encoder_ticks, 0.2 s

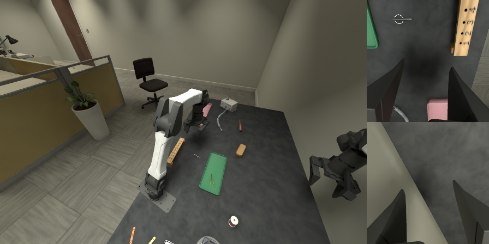R joints 0 26 71 84 88 -1, 399 -296 127, -2 3 -100, -1 100 3, 75. L joints 1 25 73 82 89 -2, 396 295 123, -1 -1 -100, 5 100 -1, 71. Camera -88 46 657, 65 42 -63, 54 -84 0
2046,2345,2858,3000,3050,2040,75,2056,2333,2884,2981,3063,2024,71

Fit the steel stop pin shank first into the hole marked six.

2046,2345,2858,3000,3050,2040,75,2074,2331,2905,2973,3066,1983,50
